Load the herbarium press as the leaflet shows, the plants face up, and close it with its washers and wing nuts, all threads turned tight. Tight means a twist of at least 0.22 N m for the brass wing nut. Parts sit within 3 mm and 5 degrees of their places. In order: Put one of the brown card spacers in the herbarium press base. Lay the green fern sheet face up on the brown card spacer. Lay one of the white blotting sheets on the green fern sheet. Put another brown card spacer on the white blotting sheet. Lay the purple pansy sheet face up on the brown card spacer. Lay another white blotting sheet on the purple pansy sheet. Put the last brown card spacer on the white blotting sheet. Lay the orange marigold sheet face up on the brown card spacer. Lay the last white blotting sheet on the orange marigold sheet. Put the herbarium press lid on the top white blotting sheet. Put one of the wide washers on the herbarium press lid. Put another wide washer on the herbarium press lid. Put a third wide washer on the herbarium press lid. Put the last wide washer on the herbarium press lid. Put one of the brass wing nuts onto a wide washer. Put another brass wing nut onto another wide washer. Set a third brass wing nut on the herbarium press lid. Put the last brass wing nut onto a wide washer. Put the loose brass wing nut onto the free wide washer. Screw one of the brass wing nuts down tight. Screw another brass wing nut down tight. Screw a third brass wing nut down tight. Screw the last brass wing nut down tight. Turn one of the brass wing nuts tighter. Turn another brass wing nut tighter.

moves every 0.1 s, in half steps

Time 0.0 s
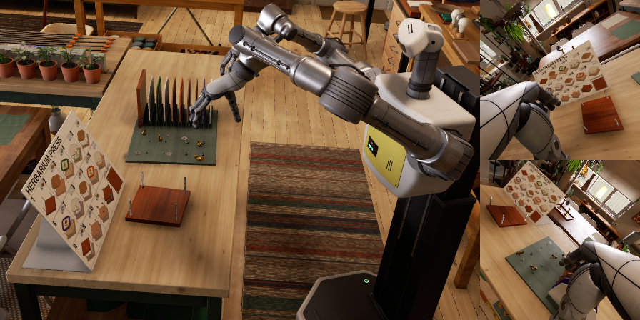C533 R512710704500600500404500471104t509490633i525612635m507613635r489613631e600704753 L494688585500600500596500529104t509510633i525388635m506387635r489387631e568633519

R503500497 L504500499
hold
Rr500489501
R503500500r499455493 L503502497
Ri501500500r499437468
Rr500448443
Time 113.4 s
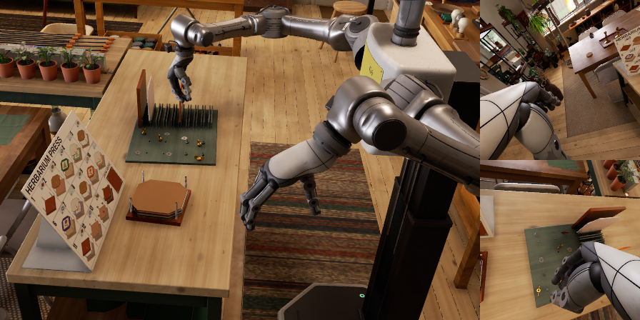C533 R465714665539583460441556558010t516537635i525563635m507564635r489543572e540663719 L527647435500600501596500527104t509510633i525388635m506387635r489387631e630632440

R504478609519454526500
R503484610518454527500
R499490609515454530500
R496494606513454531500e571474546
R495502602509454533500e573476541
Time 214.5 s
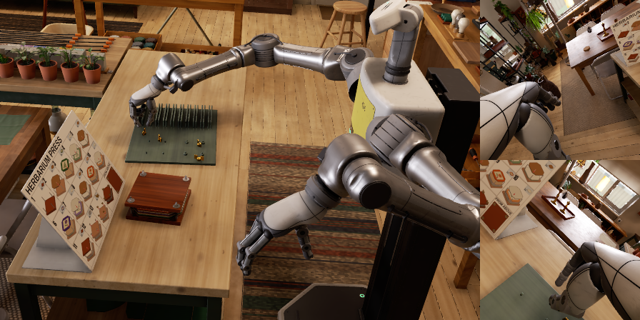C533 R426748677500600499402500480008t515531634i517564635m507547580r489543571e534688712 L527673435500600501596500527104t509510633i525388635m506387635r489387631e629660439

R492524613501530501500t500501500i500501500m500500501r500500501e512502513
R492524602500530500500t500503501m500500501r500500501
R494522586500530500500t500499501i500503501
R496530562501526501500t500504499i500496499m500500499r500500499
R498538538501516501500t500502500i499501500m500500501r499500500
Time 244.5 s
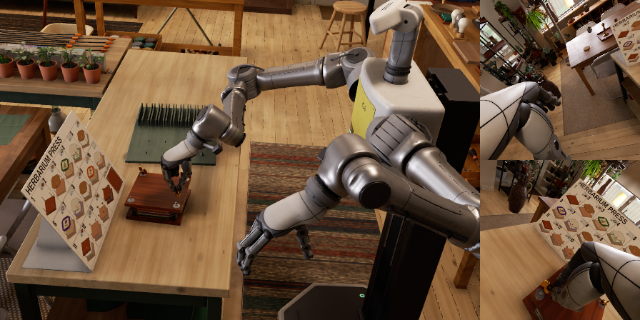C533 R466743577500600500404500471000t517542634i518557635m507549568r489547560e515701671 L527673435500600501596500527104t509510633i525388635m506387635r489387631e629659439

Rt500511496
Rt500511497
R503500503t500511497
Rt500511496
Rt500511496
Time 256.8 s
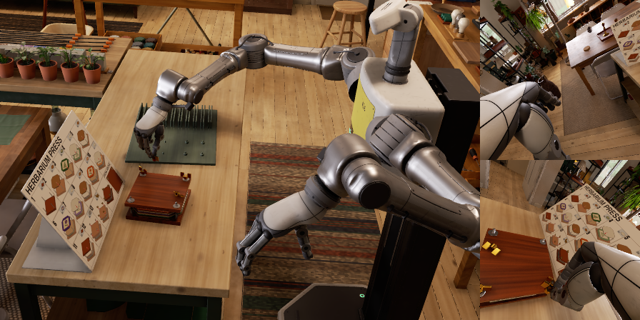C533 R442742619501600500432501427000t517542634i518556635m507548568r489547560e521684696 L527673435500600500596500527104t509510633i525388635m506387635r489387631e629659439

R459480387499482501500t499512496
R462482387499482501500t499512496e452486383
R469486397500482503500t499512496
R475490410500482503500t499512496
R483504433499484501500t499512496
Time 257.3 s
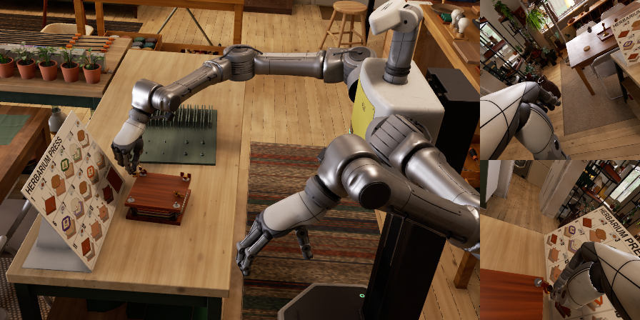C533 R431737586501600501447501415000t517542634i518556635m507548568r489547560e509682666 L527673435500600500596500527104t509510633i525388635m506387635r489387631e629660439

R493522457499488501500t499512496
R498532480499494501500t499512496
R500530494t499512496
R503520500t499512496
R503508503t499512496
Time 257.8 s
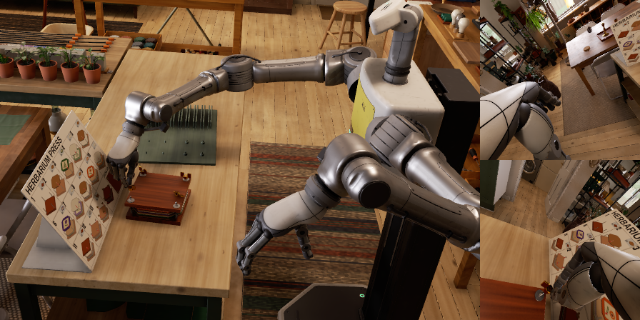C533 R429743579501600500452500412000t517542634i518556635m507548568r489547560e509686657 L527673435500600500596500527104t509510633i525388635m506387635r489387631e629660439

R503502503t499512496
Rt499512496
Rt499512496
Rt499512496
Rt499512496
R504498504t499512496
Rt499512496
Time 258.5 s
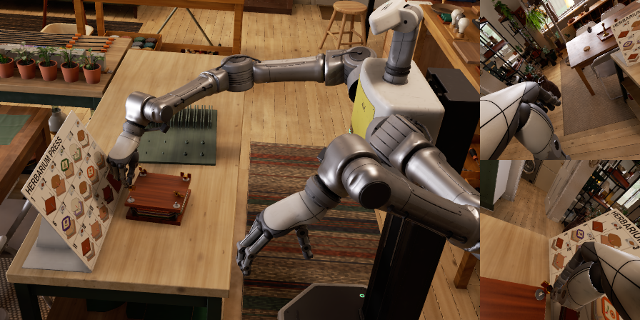C533 R429743580500600500452500412000t517542634i518556635m507548568r489547560e509686657 L527673435500600501596500527104t509510633i525388635m506387635r489387631e629660439

Rt498512496
Rt498512496
R501500501t498512496
Rt498512496
R503506500t498512496
R504514499t498512496
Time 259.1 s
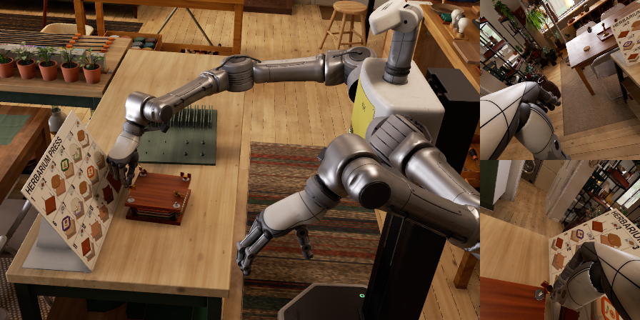C533 R429744580500600500452500412000t517542634i518556635m507548568r489547560e509686657 L527673435500600500596500527104t509510633i525388635m506387635r489387631e629660439

R503520500t498512496
R501522501t498512496
R504518502t498512496
R504512502t498512496
R503508503500500503500t498512496
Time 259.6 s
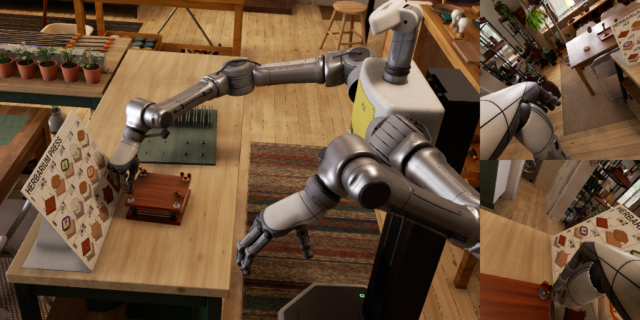C533 R429748579500600500452500412000t517542634i518556635m507548568r489547560e509689656 L527673435500600500596500527104t509510633i525388635m506387635r489387631e629660439

R501506501t498512496
Rt498512496
Rt498512496
R504500502t498512496
Rt498512496
Rt498512496
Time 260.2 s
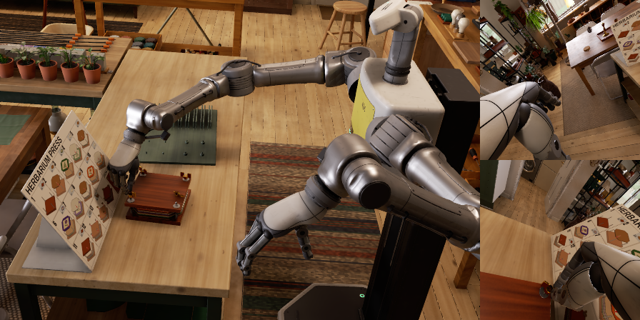C533 R429749579499600500452500412000t517542634i518556635m507548568r489547560e509690656 L527673435500600501596500527104t509510633i525388635m506387635r489387631e629660439

R503502503t498512496
R503504503t498512496
R503506500t498512496
R503508500t498512496
Rt498512496
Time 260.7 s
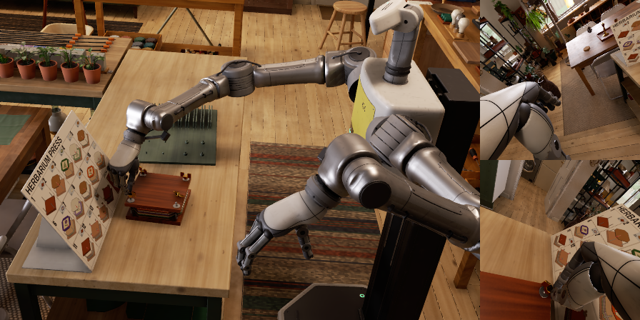C533 R429750579499600500452500412000t517542634i518556635m507548568r489547560e509690656 L527673435500600500596500527104t509510633i525388635m506387635r489387631e629660439

Rt498512496
Rt498512496
R504506502t498512496
Rt497512496
R504502502t497512496
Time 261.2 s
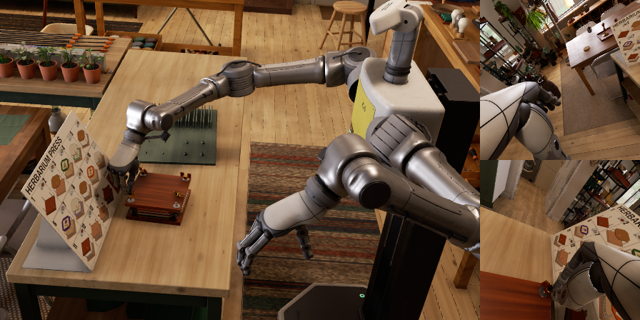C533 R429750579499600500452500412000t517542634i518556635m507548568r489547560e509690656 L527673435500600500596500527104t509510633i525388635m506387635r489387631e629659439

R504496502t497512496
R504488502t497512496
R503480503t497512496
R503480503t497512496e494482494
R503484503t497512496e496484493
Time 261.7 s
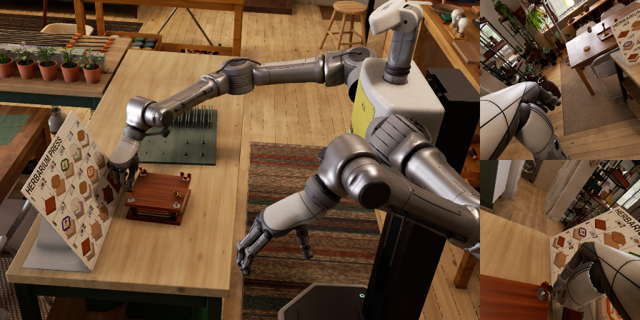C533 R429746579499600500452500412000t517541634i518556635m507548568r489547560e509688657 L527673435500600500596500527104t509510633i525388635m506387635r489387631e629659439

Rt497512496e496488493
Rt497512496
Rt497512496
Rt497512496
Rt497512496
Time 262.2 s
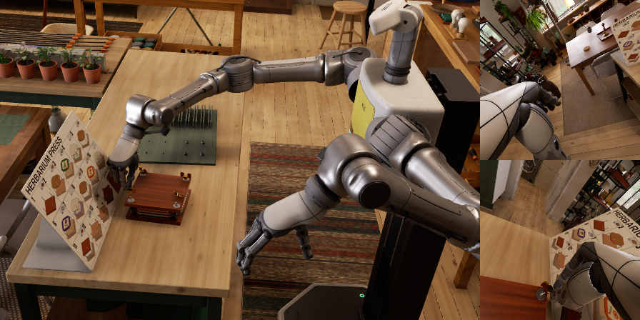C533 R429745579499600500452500412000t517541634i518556635m507548568r489547560e509686657 L527673435500600500596500527104t509510633i525388635m506387635r489387631e629660439

R503506500t497512496
R500514500499500499500t497512496
R500518500t497512496
R501518501t497512496
R501516501t497512496
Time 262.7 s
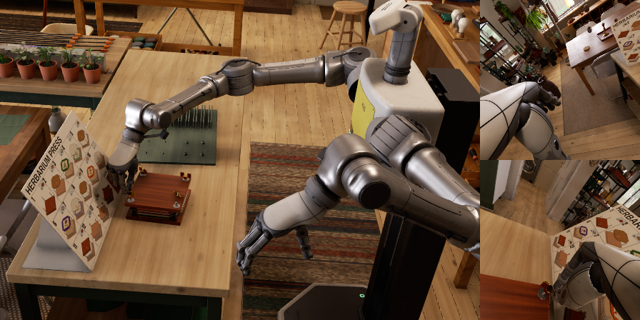C533 R429749579500600500452500412000t517541634i518556635m507548568r489547560e509688655 L527673435500600501596500527104t509510633i525388635m506387635r489387631e629660439

R504512502t497512496
R504508502t497512496
Rt497512495
R501502501t497512495
Rt497512496
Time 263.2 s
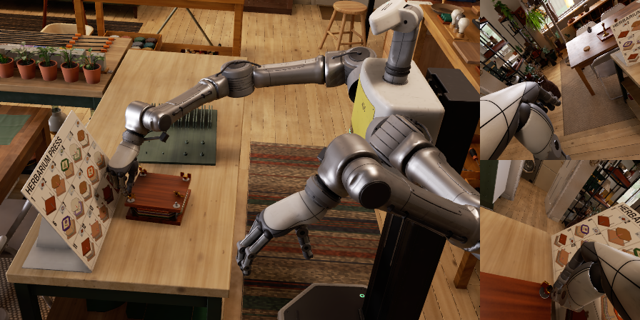C533 R429751579500600500452500412000t517541634i518556635m507548568r489547560e509690654 L527673435500600500596500527104t509510633i525388635m506387635r489387631e629660439

Rt497512496
Rt497512496
Rt497512496
R503502503t497512496
R504506502t497512496
